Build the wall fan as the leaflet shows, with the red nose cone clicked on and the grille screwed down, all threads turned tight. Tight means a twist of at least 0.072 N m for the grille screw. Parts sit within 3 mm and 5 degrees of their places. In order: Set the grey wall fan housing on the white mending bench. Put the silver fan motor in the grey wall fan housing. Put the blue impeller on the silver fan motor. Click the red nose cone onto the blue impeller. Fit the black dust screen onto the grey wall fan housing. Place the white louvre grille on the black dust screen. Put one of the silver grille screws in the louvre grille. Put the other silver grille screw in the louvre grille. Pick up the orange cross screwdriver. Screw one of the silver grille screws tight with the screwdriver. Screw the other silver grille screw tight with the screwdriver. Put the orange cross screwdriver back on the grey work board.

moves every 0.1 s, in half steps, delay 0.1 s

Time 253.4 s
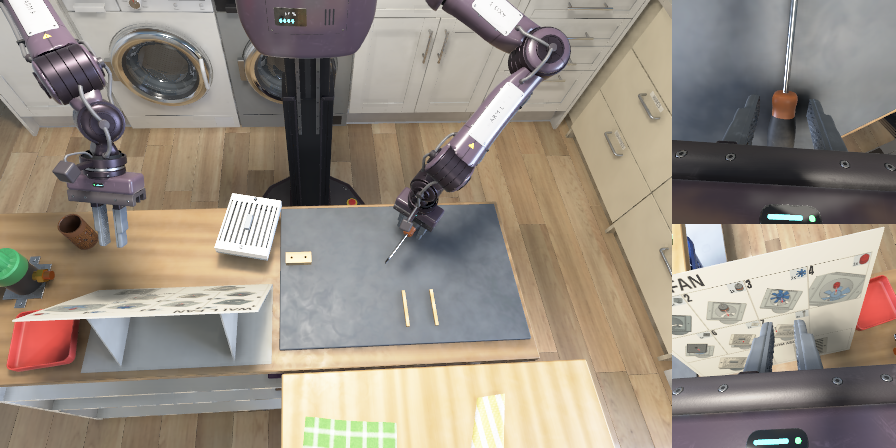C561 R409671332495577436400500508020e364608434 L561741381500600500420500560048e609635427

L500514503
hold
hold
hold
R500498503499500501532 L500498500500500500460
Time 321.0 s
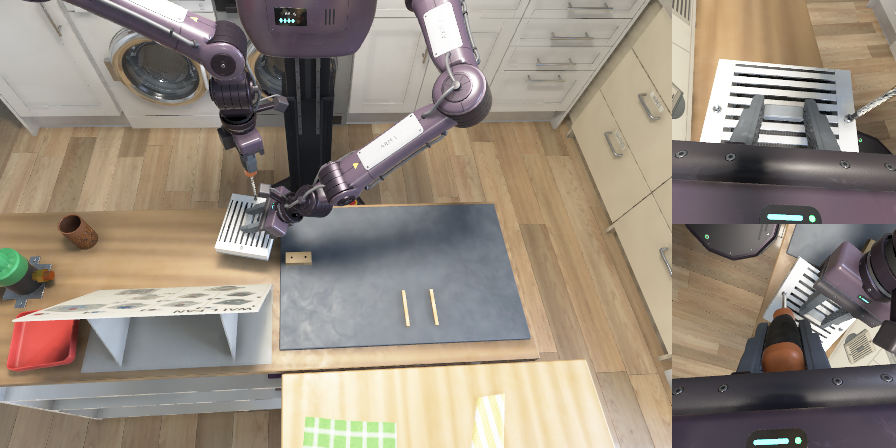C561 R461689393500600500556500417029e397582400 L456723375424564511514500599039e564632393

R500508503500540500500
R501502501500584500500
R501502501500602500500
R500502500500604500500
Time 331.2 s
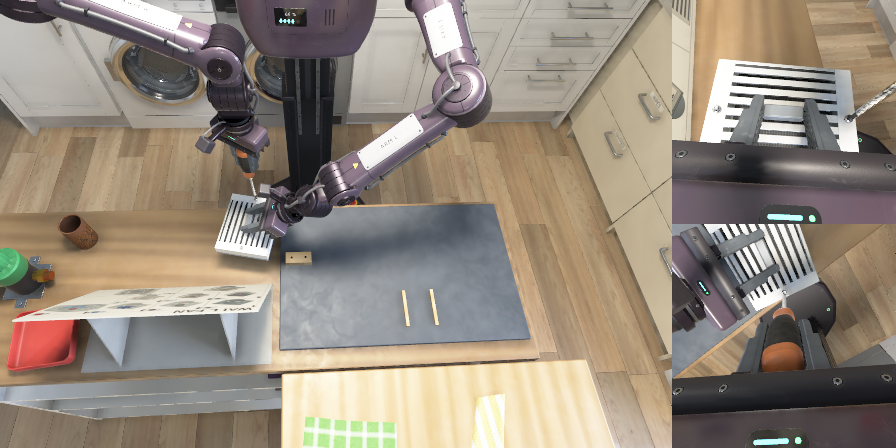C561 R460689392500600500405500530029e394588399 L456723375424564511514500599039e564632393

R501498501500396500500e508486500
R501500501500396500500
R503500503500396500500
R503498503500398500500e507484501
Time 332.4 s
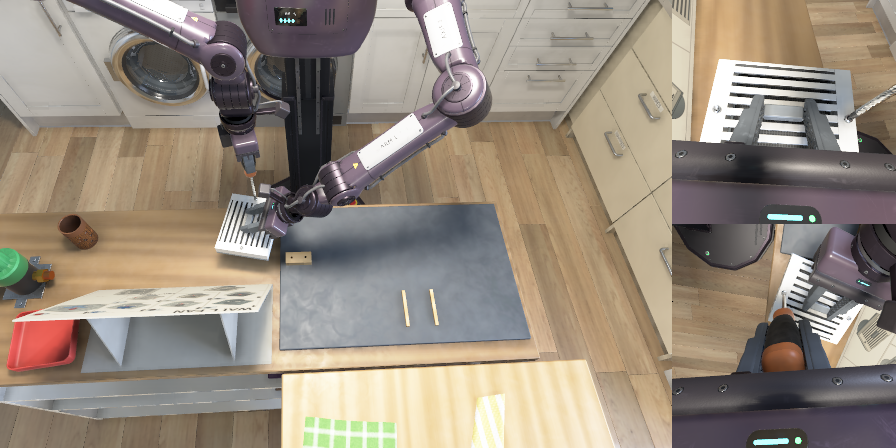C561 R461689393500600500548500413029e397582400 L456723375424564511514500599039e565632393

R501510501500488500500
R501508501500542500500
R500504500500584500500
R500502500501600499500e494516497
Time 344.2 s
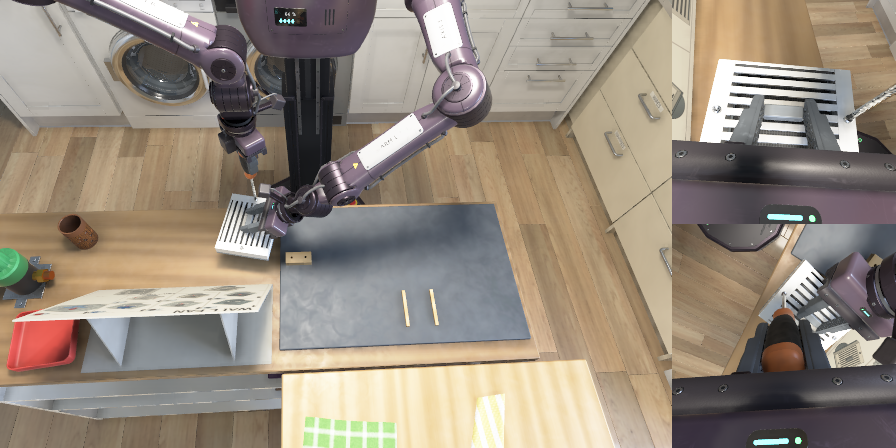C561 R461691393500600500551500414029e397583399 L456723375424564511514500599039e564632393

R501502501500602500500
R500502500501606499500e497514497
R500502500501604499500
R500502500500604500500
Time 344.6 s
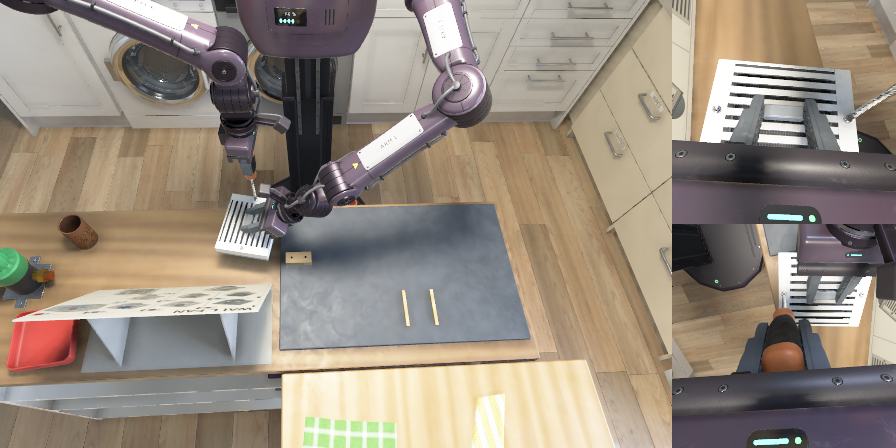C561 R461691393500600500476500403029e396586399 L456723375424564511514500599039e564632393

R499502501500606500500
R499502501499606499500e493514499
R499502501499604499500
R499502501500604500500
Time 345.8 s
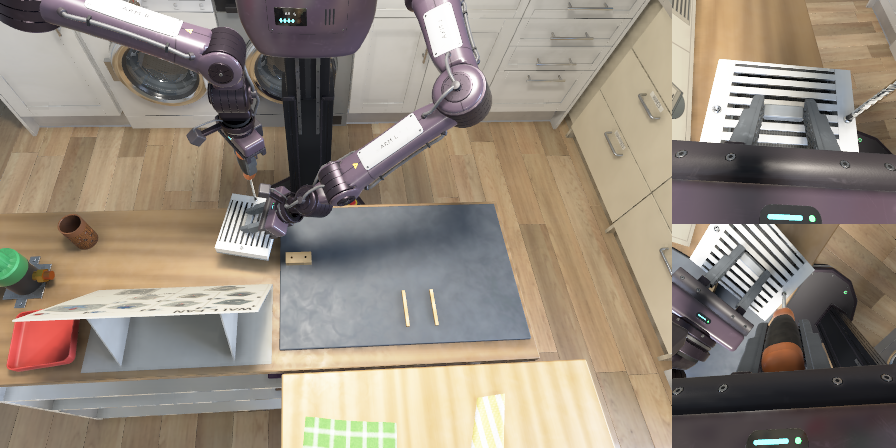C561 R459691393500600500451500587029e392593398 L456723375424564511515500599039e564632393

R500502503501606499500
R502502504500606500500e500514497
R502502504499606499500
R502502504499606499500e500504500
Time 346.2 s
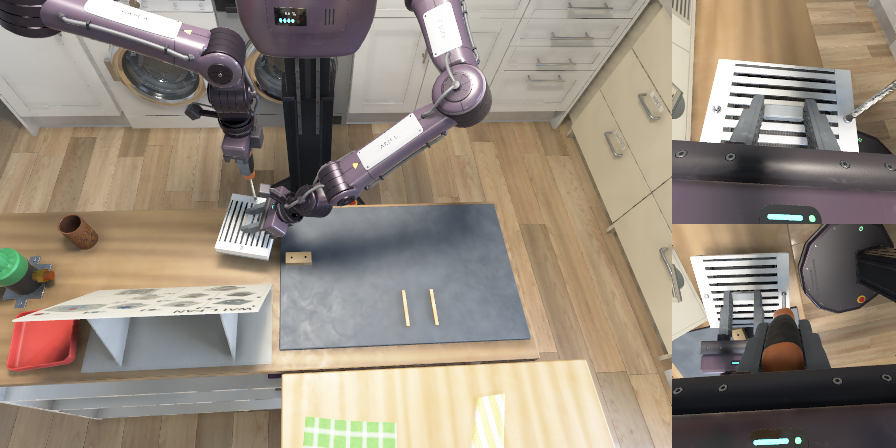C561 R459691393499600500519500598029e392595398 L456723375424564511515500599039e564632393

R502502504500604500500e501498499
R503502503500598500500
R501502501500562500500
hold
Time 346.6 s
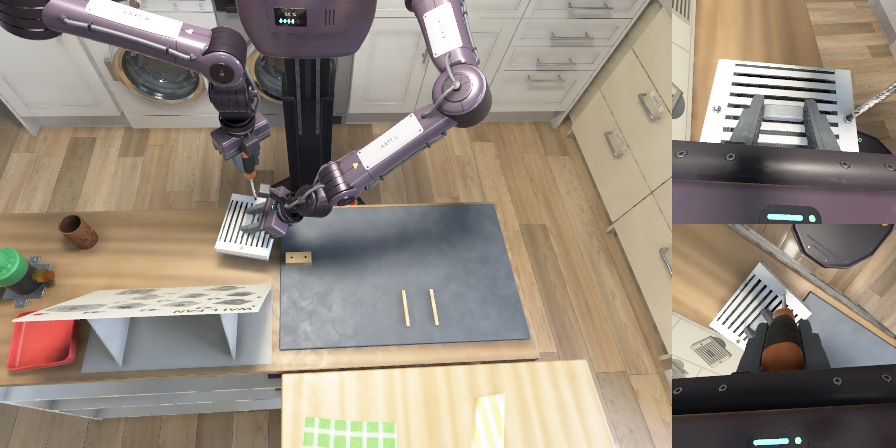C561 R460691393499600500581500559029e392596398 L456723375424564511514500599039e564632393

R500502503499504499500
hold
hold
R501496501
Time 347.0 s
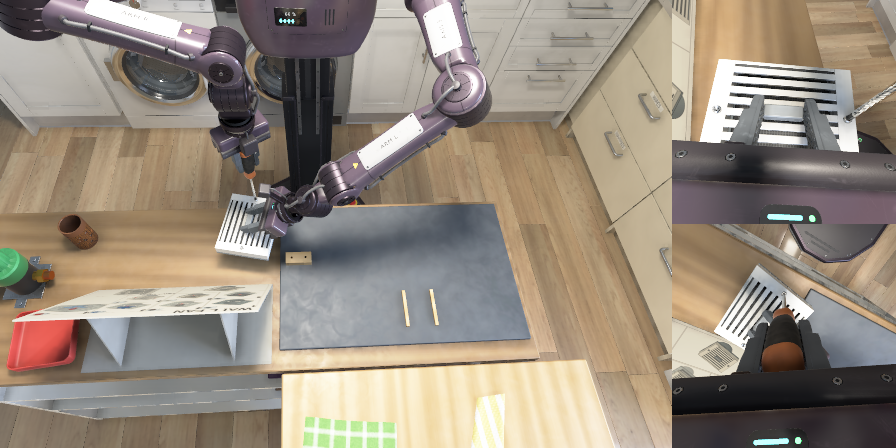C561 R460691393500600500582500557029e391597398 L456723375424564511514500599039e564632393

R501490501500492500500
R500490500500456500500e500486503
R500494500500418500500e504484501
R500498500500400500500
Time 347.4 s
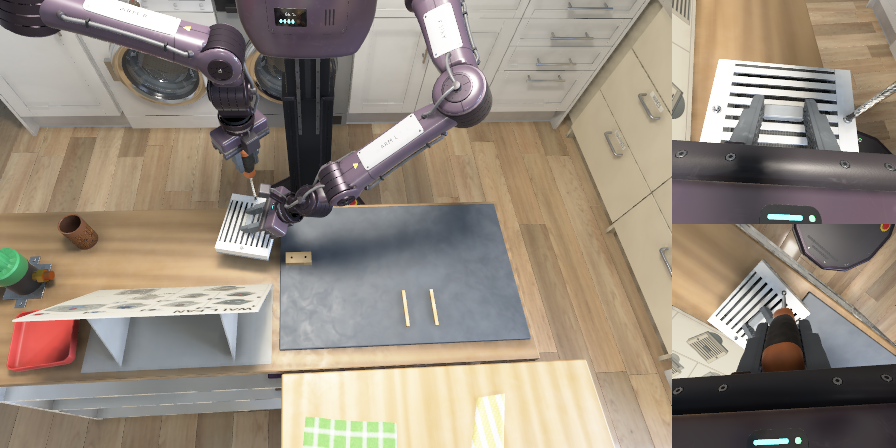C561 R460689393500600500559500581029e392594399 L456723375424564511514500599039e564632393

R499500501500396500500
R500498500500396500500e504488501
R500498500500396500500
R501498499500398500500
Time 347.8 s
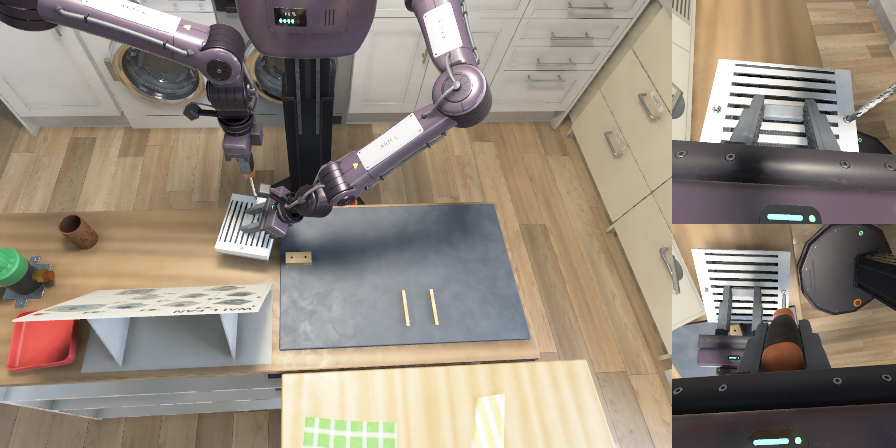C561 R459689393500600500483500599029e392592399 L456723375424564511514500599039e565632393

R501498499500398500500e506484500
R501498501499396501500
R501498501499396501500
R501498501500396500500
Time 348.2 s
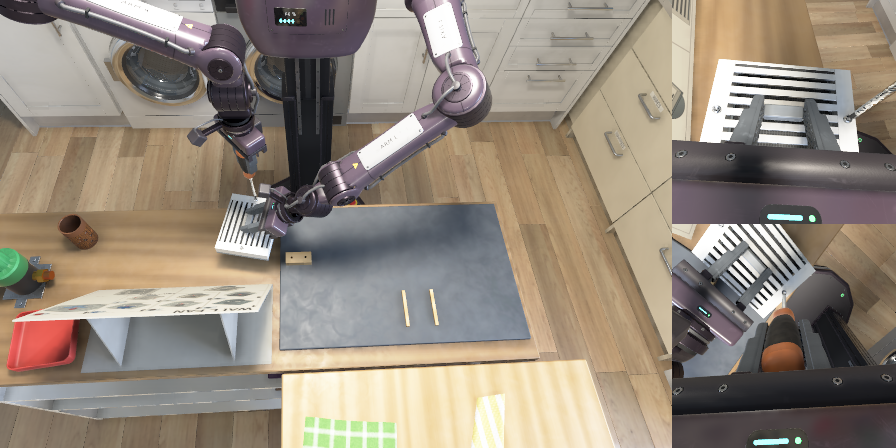C561 R460689393499600500424500565029e393590399 L456723375424564511514500599039e564632393

R501500501501396499500e507488501
R503500503500398500500
R504498501500398500500
R503498503500396500500e508486500
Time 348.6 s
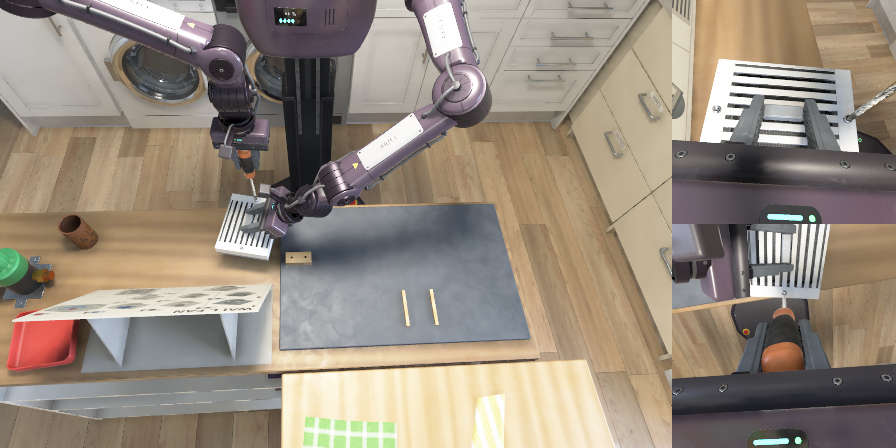C561 R460689392500600500402500481029e395587399 L456723375424564511514500599039e564632393

R501498501500396500500
R500498503500396500500
R502500504500396500500e510486501
R502500504500396500500
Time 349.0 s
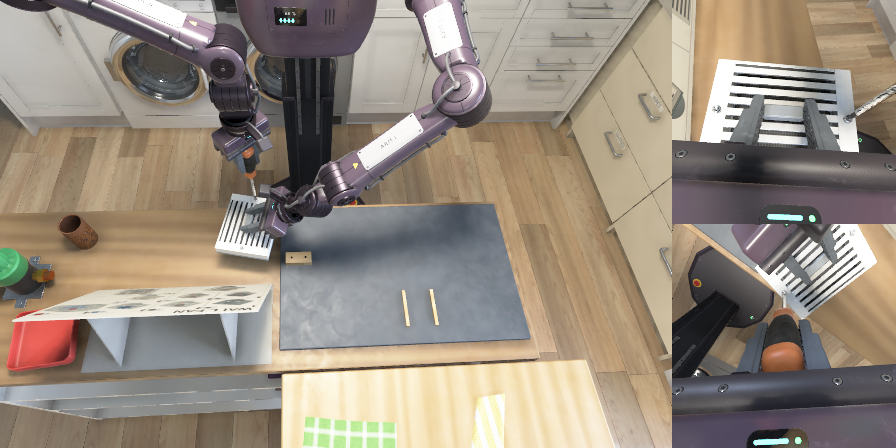C561 R460689393500600500437500422029e396585399 L456723375424564511514500599039e564632393

R502498504500398500500
R502498504500398500500e506486503
R500498503500396500500e499502499
R499498504500396500500
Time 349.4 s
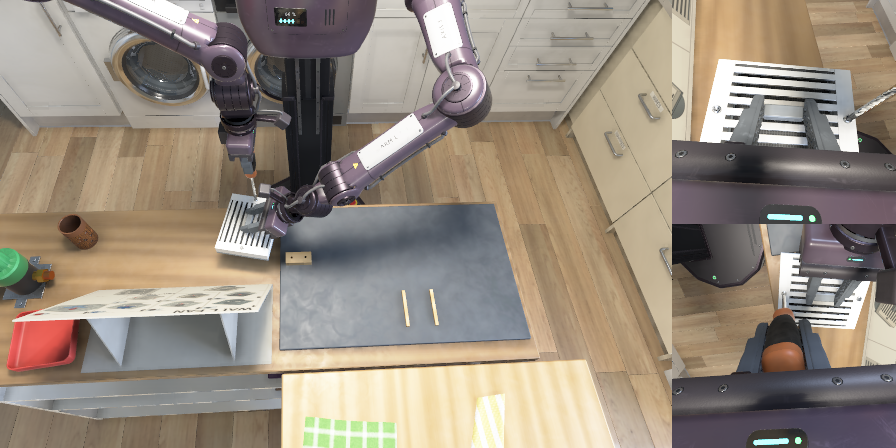C561 R461689393500600499511499401029e398581400 L456723375424564511514500599039e564632393

R499500504500404500500
R499506501500440500500
R500512503501488501500
R501508501500544500500
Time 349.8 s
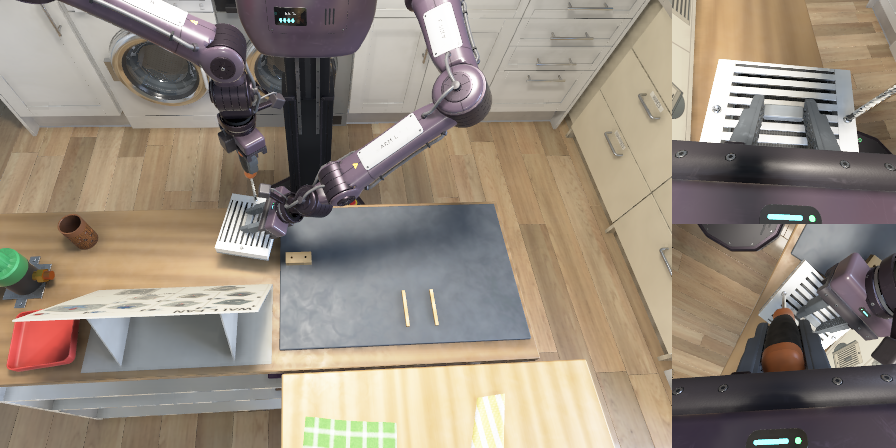C561 R460690393500600500562500422029e397582400 L456723375424564511514500599039e564632393

R501502501500586500500
R500502500500604500500
R500504500501610499500e493516499
R500504500500610500500
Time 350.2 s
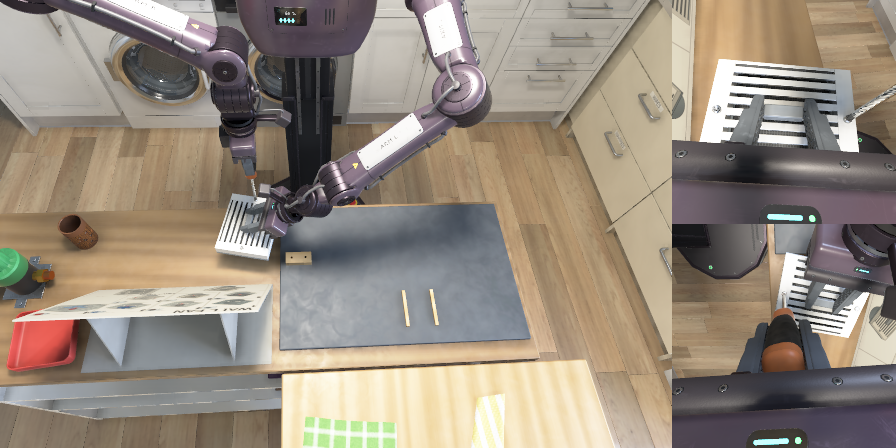C561 R461691393500600500493500400029e397586398 L456723375424564511515500599039e564632393

R499504501500610500500
R499504501499610499500
R499504501500610500500e496516496
R499504501500612500500
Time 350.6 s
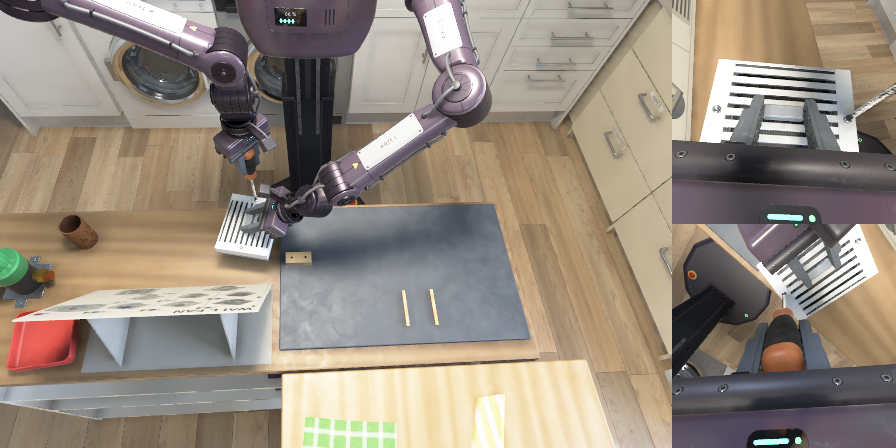C561 R460691392499600500422499438029e395589398 L456723375424564511515500599039e564632393

R499504501500610500500
R499504501500610500500e494516497
R497504503500610497500e500502503
R499504504499610499500
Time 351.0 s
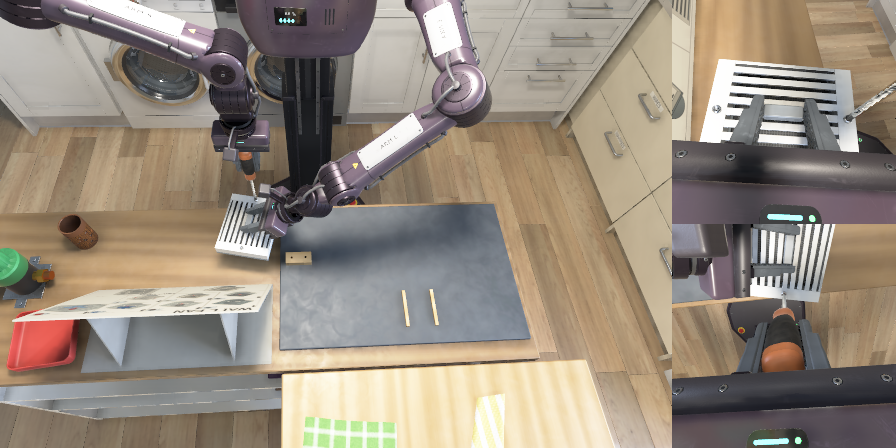C561 R460691392500600500401500516029e394591398 L456723375424564511515500599039e564632393

R499504504500610500500
R500504503501610499500e496516499
R500504503501610499500
R500504506499610499500
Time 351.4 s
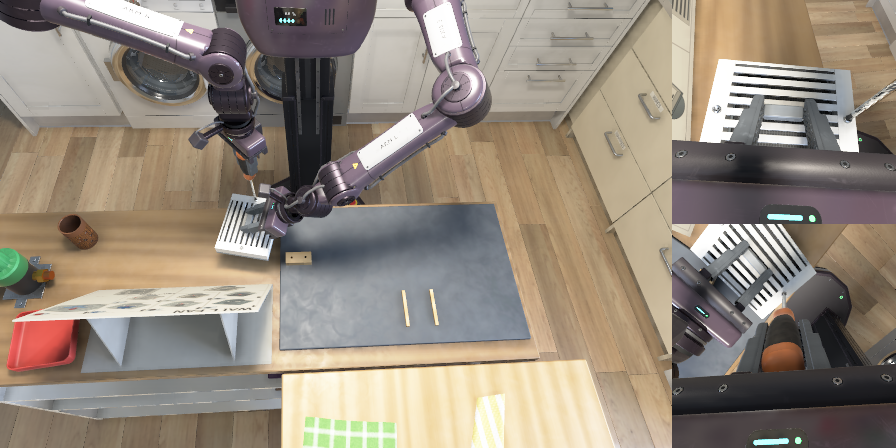C561 R460691392499600500436499577029e393592398 L456723375424564512515500599039e564632393

R500504506499612499500e494514500
R500504503500612497500
R500504503501612499500
R502504504500612500500e497510497
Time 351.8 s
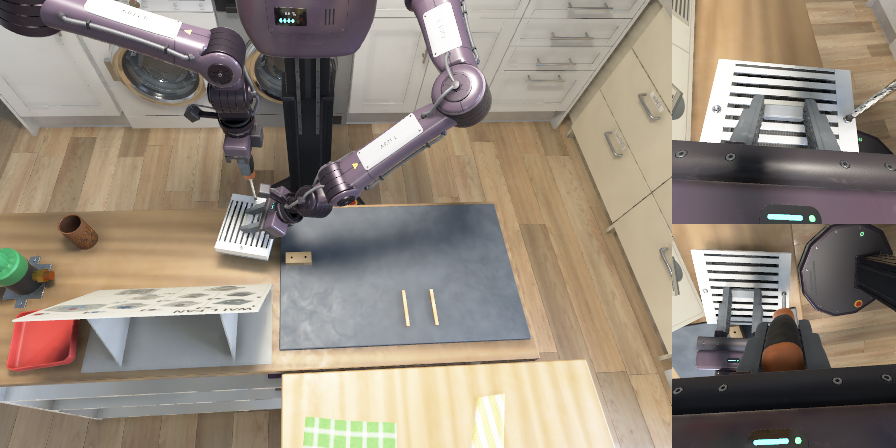C561 R459691393500600500523500597029e391596398 L456723375424564512515500599039e564632393

R502504504500612500500e501498499
R502504504500612500500
R502504504499604499500e499510499
R500504503499568499500
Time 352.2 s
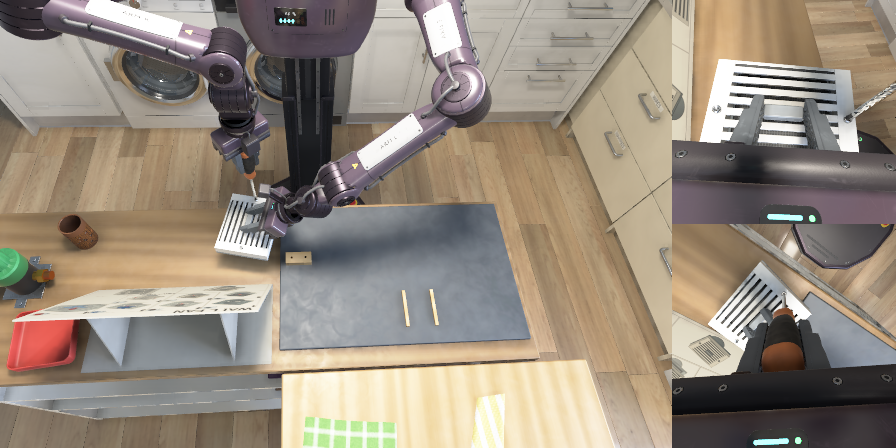C561 R460691393499600500581500558029e392596398 L456723375424564512515500599039e564632393

hold
hold
R501504501500506500500
hold
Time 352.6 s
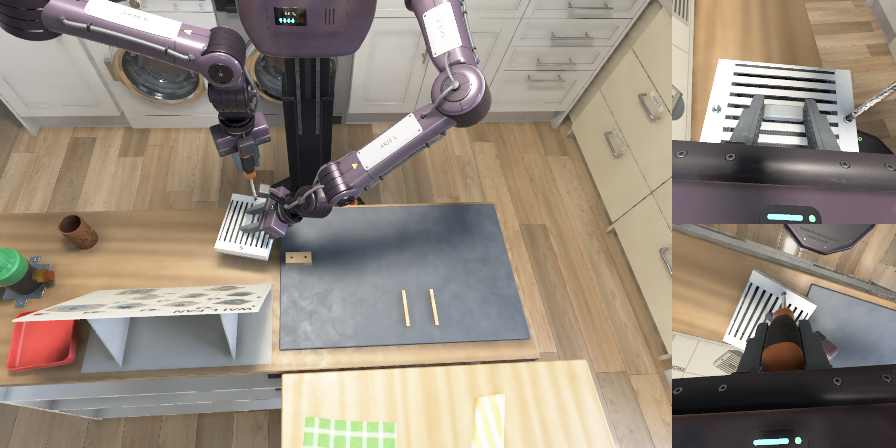C561 R460691393500600500591500542029e392596398 L456723375424564512516500599039e564632393

hold
hold
R499504501500490500500
R499504501500478500500
R500498503500484500500
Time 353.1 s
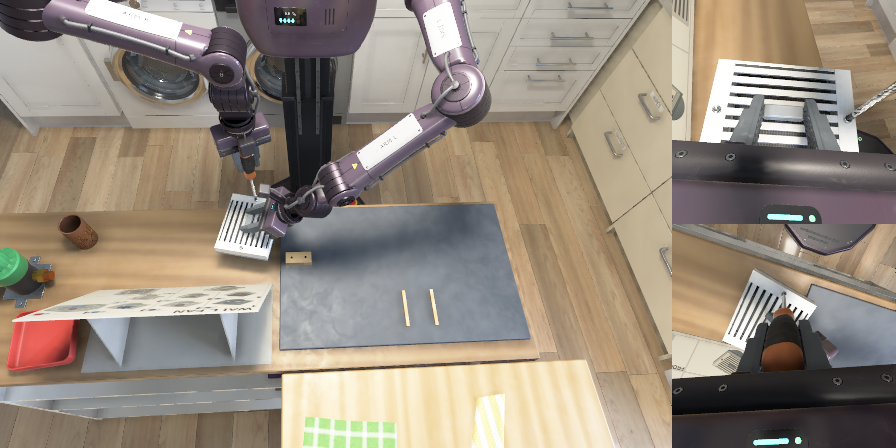C561 R460691393500600500588500547029e391596398 L456723375424564512515500599039e564632393

R500490503
R501476501e503476506
R501470501e505460510
R500480503e502474507
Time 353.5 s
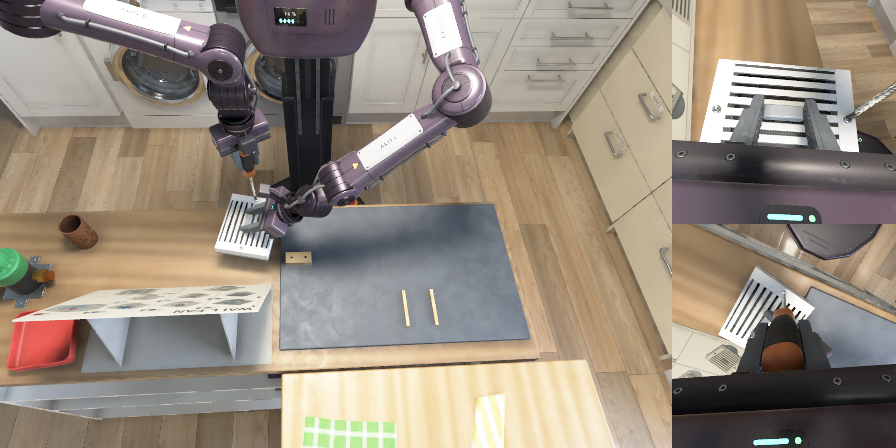C561 R460688393500600500586500551029e392592399 L456723375424564511515500599039e564632393

Re500492503
hold
hold
L501498501500500500500
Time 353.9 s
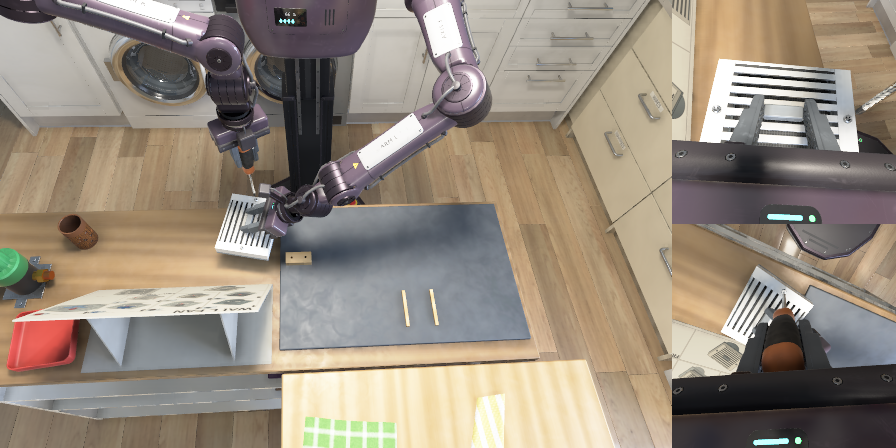C561 R460686393500600500586500551029e392591400 L456723375424564511514500599039e565632393

hold
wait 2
L500498503500500500519
hold
hold
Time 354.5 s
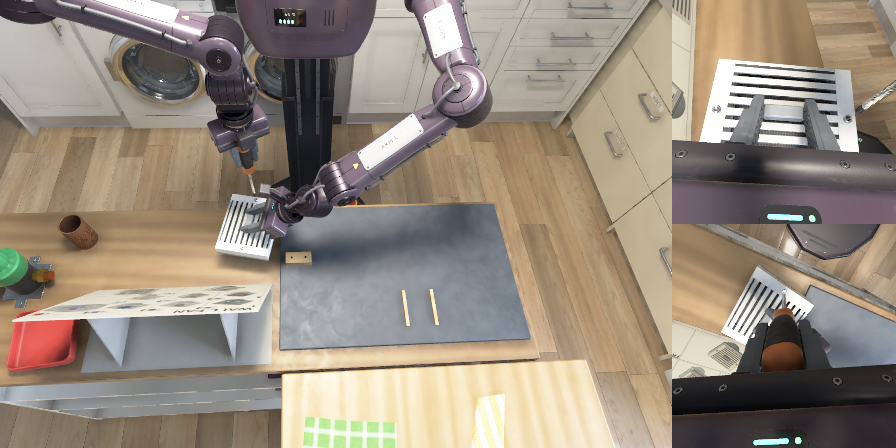C561 R460686393500600500586500551029e392590400 L456723375424564511514500599039e565632393

hold
hold
hold
hold
L510492501
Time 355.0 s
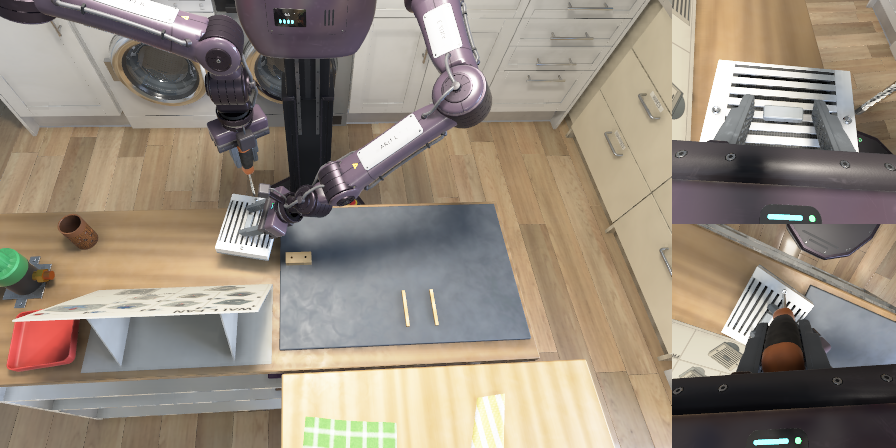C561 R459686393500600500586500551029e392590400 L456723375424564511514500599058e565632393

L518480501499500499500
L534468499
L548458496503496497500
L549458494510488493500
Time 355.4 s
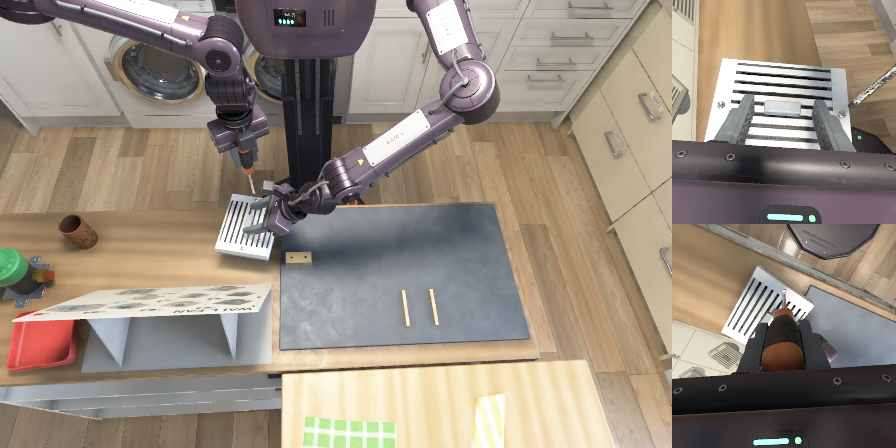C561 R459686393500600500586500551029e392591400 L461718375425565511514500599058e572626394

R503496503 L541466497515478487500
R495488514 L533470501524468484500
R487476529500498500500 L528470502532462481500
R490468540500492500500 L528468502536460482500
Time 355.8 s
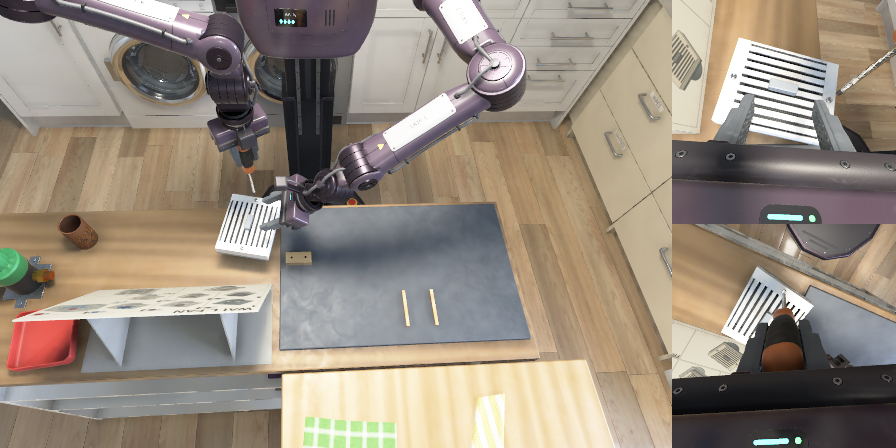C561 R459684395500600500586500551029e390590402 L470711374430571506493484599058e579620396

R497468547500484500500 L528466505536458488500
R517476543500470500500e507508490 L530468503538458492500
R536486534500456500500e523554461 L531470502539456493500
R549494530500446500500e544562448 L531472499538456492500
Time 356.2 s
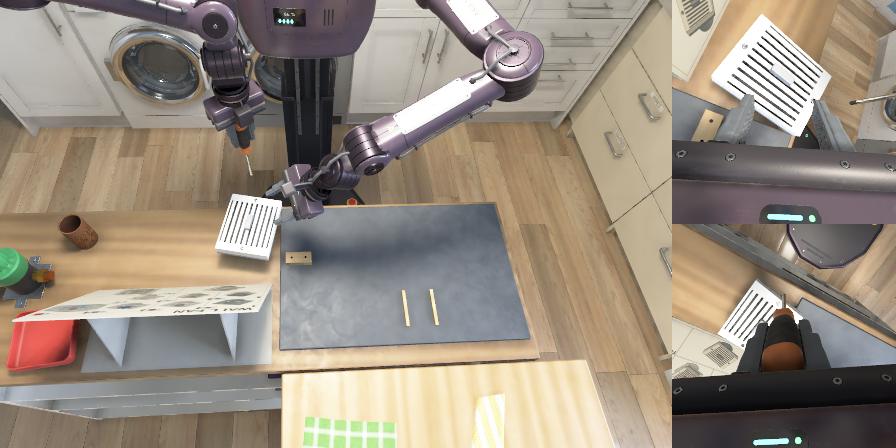C561 R460679404500600500575500566029e391593400 L476703374435575505460460582058e585618399

R552496530500444500500e558520456 L530474501535456492500
R553494531500442500500e567466470 L528472502535456492500
R553494534500442500500e573432484 L528474505537454493500
R549494530499442501500e571432492 L528474505535454498500
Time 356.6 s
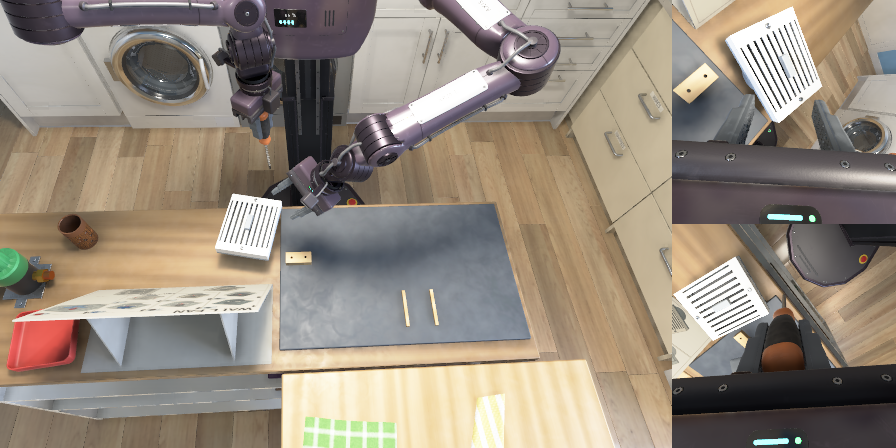C561 R471678410500600500540500592029e406588392 L483698374437578505434444550058e591617402

R544496520497442500500e561458494 L528474505535456500500
R541498506493442499500e552480491 L527476503535456500500
R534500493490442499500e542488493 L525478499535454500500
R526504481486444498500e527490498 L524482501535454498500
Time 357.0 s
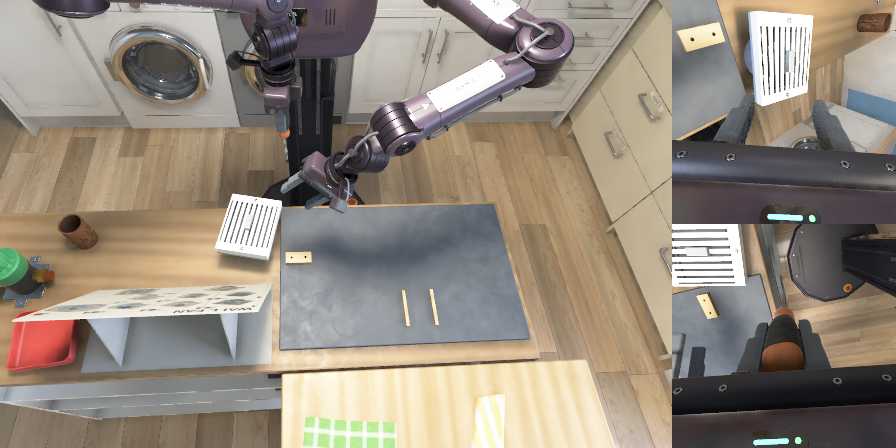C561 R480677413500600497501503600029e416582391 L489693374436577503424436513058e596618407

R520506473482446496500 L526484502535454495500
R516506463480446495500 L527484503535454495500
R511506453479446491500 L527484503535454498500
R508508447478446488500e442528503 L524486504535456500500e518498519
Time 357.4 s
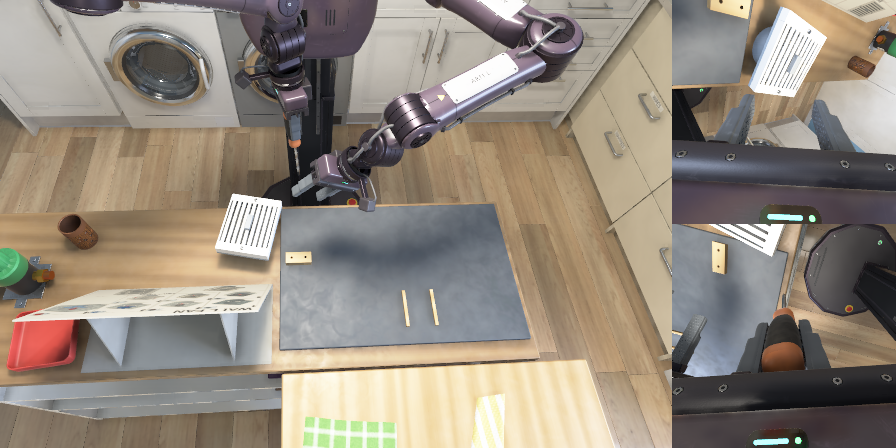C561 R486679405508598484455518588029e418581391 L496689374437578501428442463058e602618413

R508510447478446485500 L523486502535456503500e519498521
R507508446481448482500 L523488499533456503500
R508508447482448481500 L523490502531460502500
R510508452484446479500 L521492504530462501500
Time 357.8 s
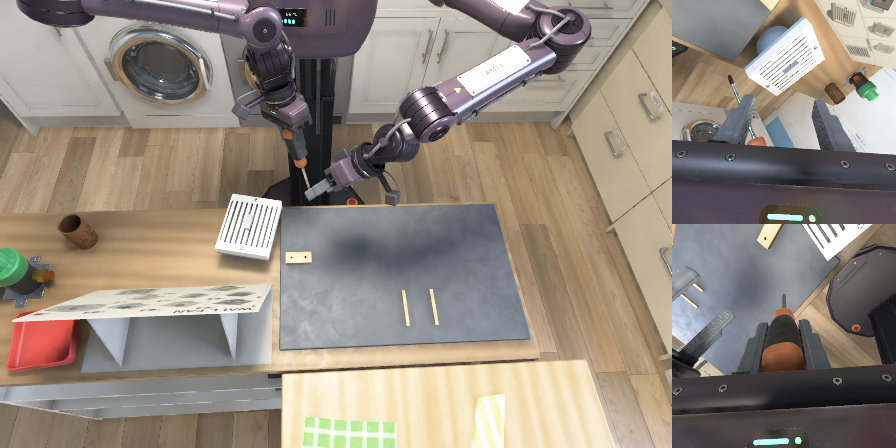C561 R488681393528593477428536559029e400590394 L501686374435576499448455427058e607619418

R510508452485446478500 L520494502528464499500
R510506452488448478500 L520494502528466499500
R511506453491448475500e451536534 L518494504530468501500
R512506459494450475500 L520494502527468503500
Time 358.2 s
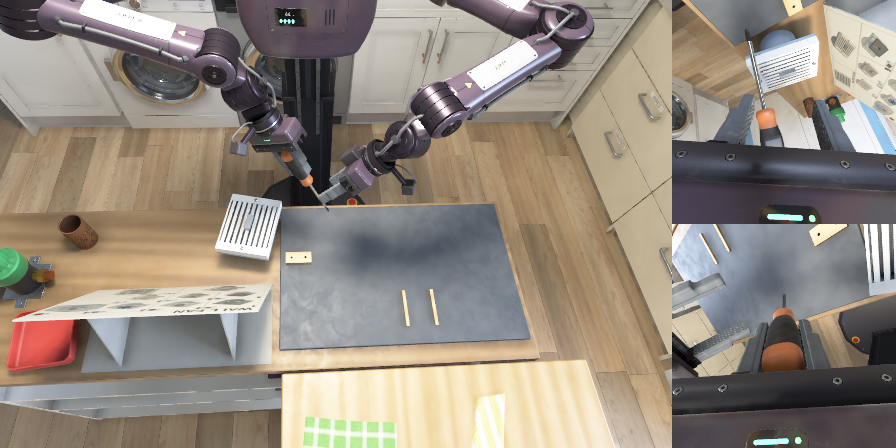C561 R491683383548586482418551527029e387599401 L505685374435576498468471410058e609619421

R509506464495456479500 L521496501526468505500
R513510474497466483500 L520496502526468508500
R518516484500478489500 L516494504523472511500
R520518494500488494500 L511494503517478508500
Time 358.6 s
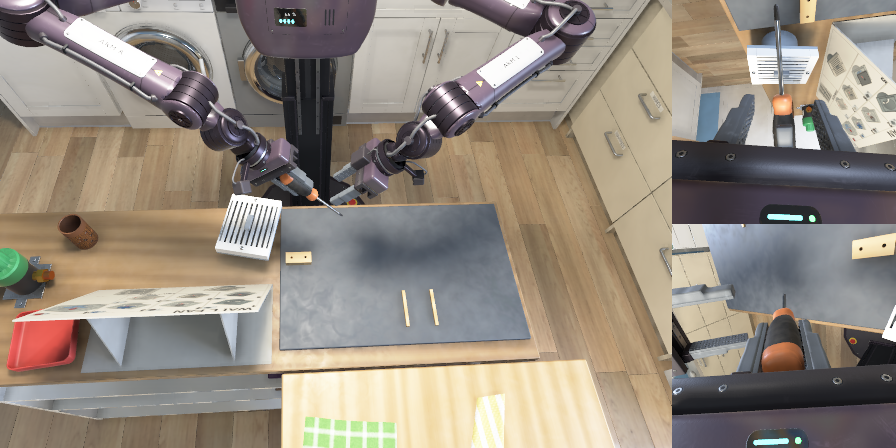C561 R494686374565576499424565498029e384605402 L510684374432573497496492400058e613620427

R520518499 L509496503511484505500
R513512504 L504496501504492504500
L501498501501498501500
hold
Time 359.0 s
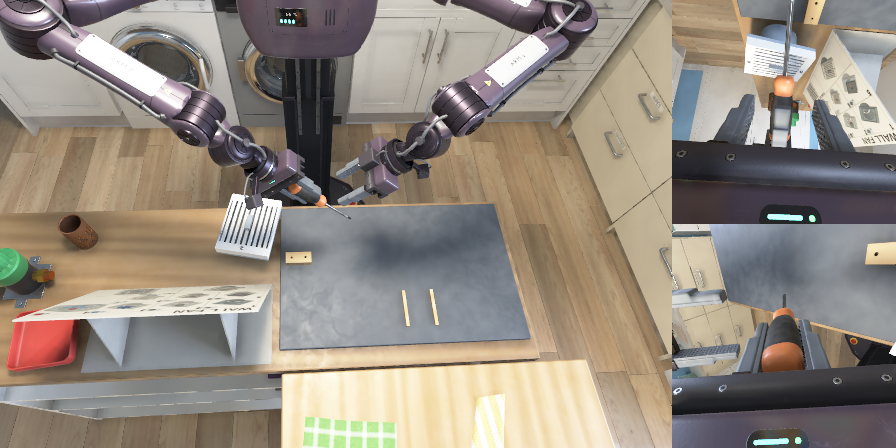C561 R497690373566575502425566495029e387606400 L512683374429571496506500400058e614621430

hold
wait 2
R499498501
hold
hold
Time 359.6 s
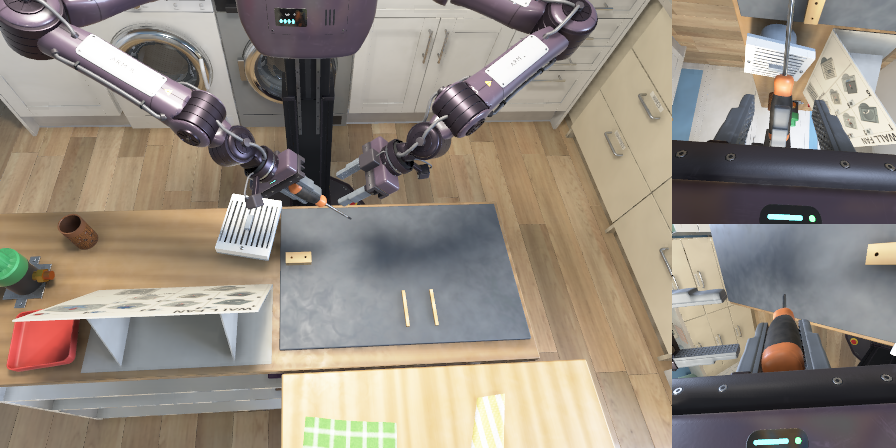C561 R497689373566575502425566495029e387606400 L512683374430571496506500400058e614621430

L486510503
L472524501
L465532500
L462532500e479514469
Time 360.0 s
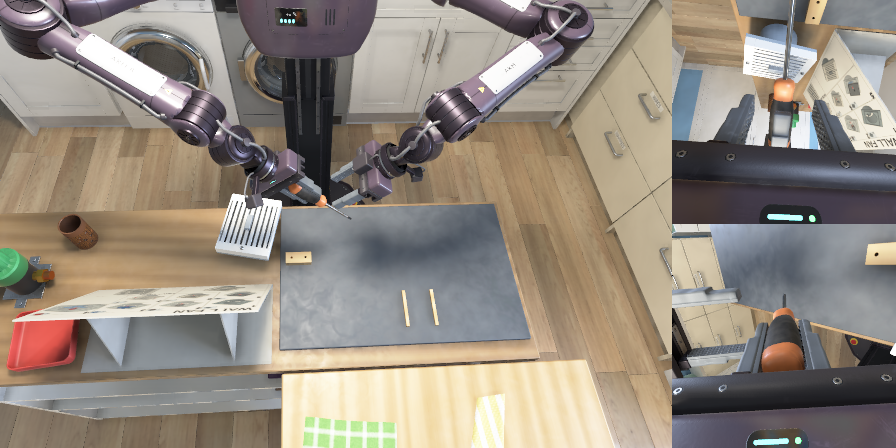C561 R497689373566575502425566495029e387606400 L508687374430571496506500400058e613622427

L466532501e481514474
L472526501e482514478
L476522502e484516482
L482516502499498501500e487510485
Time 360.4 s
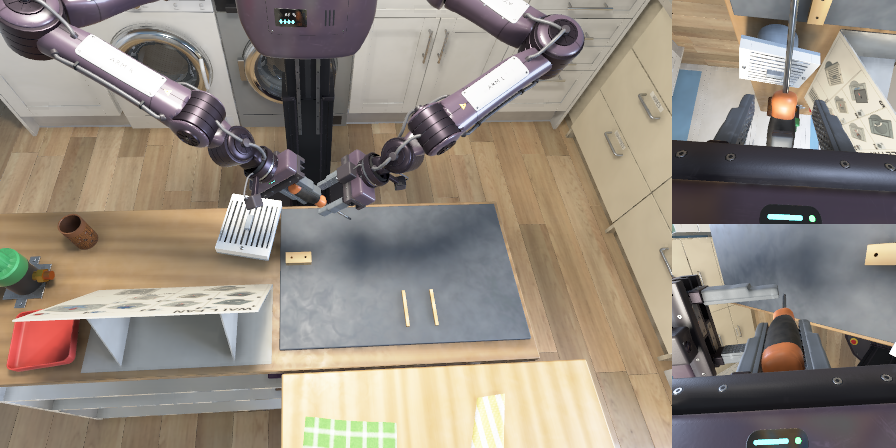C561 R497689373566575502425566495029e387606400 L501694373430571496506500400058e608627421

L490508502e491502489
R499498501 L497500503500500500500e497504497
Le497504497
hold
